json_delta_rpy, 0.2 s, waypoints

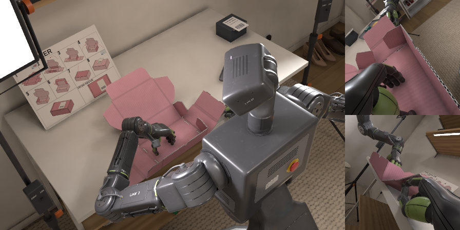R 386 -239 800, 26 63 -74, 29 67 68, 0, tips 33 78 95, 29 109 122, 5 40 64, -10 38 59, -22 38 54. L 430 56 817, 1 0 -100, -5 100 0, 61, tips 16 -9 124, 21 -85 125, 4 -85 125, -12 -88 122, -27 -87 110. Base. Camera -431 566 2017, 58 -38 -72, -62 -78 -9

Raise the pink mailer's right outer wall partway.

{"right": {"position": {"x": 27.2, "y": 28.3, "z": 11.1}, "rotation": {"roll": -1.2, "pitch": 0.7, "yaw": 12.0}, "thumb": {"thumb_x": 0.6, "thumb_y": 0.7, "thumb_z": 0.5}, "index": {"index_x": -0.2, "index_y": 2.5, "index_z": -0.8}, "middle": {"middle_x": 0.0, "middle_y": -0.4, "middle_z": 0.5}, "ring": {"ring_x": -0.1, "ring_y": -0.4, "ring_z": 0.1}, "little": {"little_x": 0.3, "little_y": -0.4, "little_z": 0.6}}, "left": {"position": {"x": -2.9, "y": 2.6, "z": -14.8}, "rotation": {"roll": 0.4, "pitch": 0.6, "yaw": -0.2}, "grip": 0.67, "thumb": {"thumb_x": -1.5, "thumb_y": 1.6, "thumb_z": 0.7}, "index": {"index_x": 0.3, "index_y": -2.1, "index_z": 0.1}, "middle": {"middle_x": 0.1, "middle_y": -1.1, "middle_z": 0.1}, "ring": {"ring_x": 0.0, "ring_y": 0.2, "ring_z": 0.0}, "little": {"little_x": -0.7, "little_y": -3.3, "little_z": -1.3}}}
